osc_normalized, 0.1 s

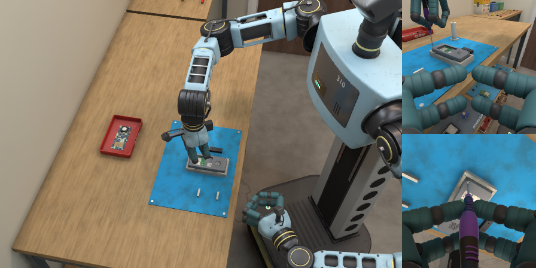R 484 -48 76, -3 -2 -100, 3 -100 1, 3, tips 18 -10 107, 19 9 107, -19 5 109, -19 -4 109. L 375 142 76, 11 -99 -12, -99 -11 0, 3, tips 19 10 109, 19 -10 109, -19 -10 109, -19 10 109. Base. Camera 707 680 1135, -19 -59 -79, -95 31 0

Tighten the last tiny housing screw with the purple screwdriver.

[0.000, 0.007, 0.000, -0.004, -0.007, -0.104, 1.00, 0.000, 0.000, 0.000, 0.000, 0.000, 0.000, 0.000, 0.000, 0.000, 0.000, 0.000, 0.000, 0.000, 0.000, 0.000, 0.000, 0.000, 0.000, 0.94, 0.000, 0.000, 0.000, 0.000, 0.000, 0.000, 0.000, 0.000, 0.000, 0.000, 0.000, 0.000, 0.000, 0.000, 0.000]
